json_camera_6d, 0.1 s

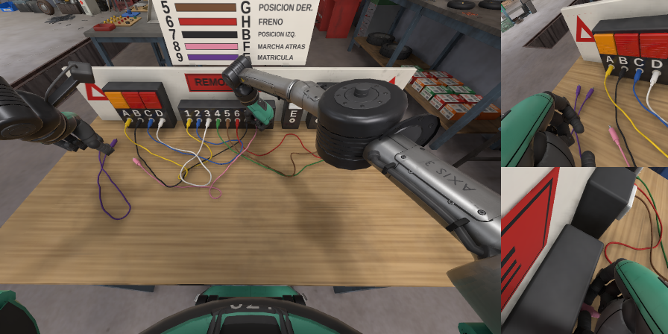R 20 -149 649, -25 43 87, 96 20 18, 0, tips 17 36 105, 19 56 108, 7 45 63, -11 43 55, -23 42 51. L -351 -50 435, 16 45 88, 77 50 -39, 13, tips 17 -27 107, 17 -66 108, 6 -43 74, -9 -40 66, -22 -39 59. Base. Head 0 46. Camera 452, 0 -62 -79
{"right": {"position": [0.020, -0.149, 0.649], "rotation": [0.096, -0.880, 0.466, 0.964, 0.198, 0.176], "gripper": 0.000, "thumb": [0.017, 0.036, 0.105], "index": [0.019, 0.056, 0.108], "middle": [0.007, 0.045, 0.063], "ring": [-0.011, 0.043, 0.055], "little": [-0.023, 0.042, 0.051]}, "left": {"position": [-0.351, -0.050, 0.435], "rotation": [0.615, -0.743, 0.265, 0.772, 0.499, -0.393], "gripper": 0.013, "thumb": [0.017, -0.027, 0.107], "index": [0.017, -0.066, 0.108], "middle": [0.006, -0.043, 0.074], "ring": [-0.009, -0.040, 0.066], "little": [-0.022, -0.039, 0.059]}, "base": [0.000, 0.000, 0.000], "head": [0.000, 0.799]}

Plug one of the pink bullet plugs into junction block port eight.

{"right": {"position": [0.020, -0.155, 0.654], "rotation": [0.096, -0.881, 0.463, 0.965, 0.198, 0.175], "gripper": 0.000, "thumb": [0.022, 0.055, 0.094], "index": [0.023, 0.038, 0.094], "middle": [0.007, 0.045, 0.063], "ring": [-0.010, 0.043, 0.055], "little": [-0.022, 0.042, 0.051]}, "left": {"position": [-0.351, -0.051, 0.437], "rotation": [0.615, -0.742, 0.267, 0.772, 0.498, -0.394], "gripper": 0.013, "thumb": [0.017, -0.027, 0.106], "index": [0.017, -0.066, 0.108], "middle": [0.006, -0.044, 0.074], "ring": [-0.009, -0.040, 0.066], "little": [-0.021, -0.039, 0.059]}, "base": [0.000, 0.000, 0.000], "head": [0.000, 0.798]}
